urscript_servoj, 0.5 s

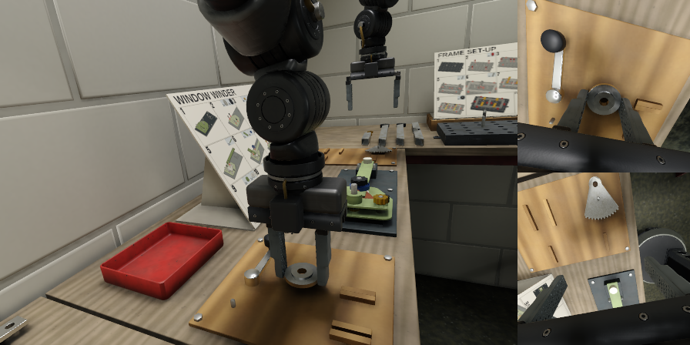R joints 122 42 -124 114 -71 16 -124, 484 -324 1033, 0 0 -100, -98 -20 0, 110. L joints 101 39 -124 128 -64 -9 96, 402 272 891, 0 0 -100, -98 -20 0, 45. Torso joints 755. Base. Camera 236 549 1126, 59 -75 -29, -80 -59 -11
servoj([2.1219, 0.7409, -2.1587, 1.9850, -1.2353, 0.2851, -2.1706]) # right
rq_move(0) # right
servoj([1.7647, 0.6774, -2.1569, 2.2330, -1.1110, -0.1550, 1.6808]) # left
rq_move(151) # left
set_torso([0.755])
set_base([0.000, 0.000, 0.0000])

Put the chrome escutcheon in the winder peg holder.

servoj([1.7385, 0.6742, -2.1605, 2.2161, -1.1022, -0.1751, 1.6672]) # left
rq_move(174) # left
set_base([0.000, 0.000, 0.0001])
